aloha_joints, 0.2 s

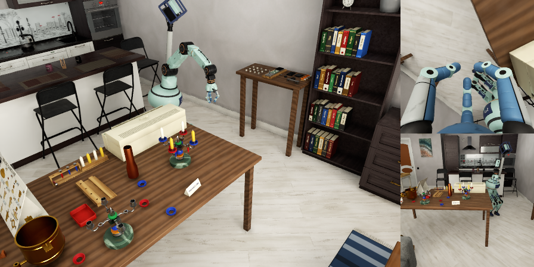R joints 51 37 70 8 67 138, 374 -467 234, 0 -1 -100, -98 20 -1, 30, tips 0 -23 147, 20 11 147, -20 11 147. Torso joints 236. Base. Camera 505 -2606 1230, -10 85 -52, 100 8 -6
[0.887, 0.649, 1.214, 0.135, 1.166, 2.411, 0.21, 0.000, -0.023, 0.147, 0.020, 0.011, 0.147, -0.020, 0.011, 0.147, 0.236, 0.000, 0.000, 0.000]

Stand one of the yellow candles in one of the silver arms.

[0.886, 0.649, 1.213, 0.135, 1.167, 2.412, 0.21, 0.000, -0.023, 0.147, 0.020, 0.012, 0.147, -0.020, 0.012, 0.147, 0.236, -0.026, 0.000, 0.027]
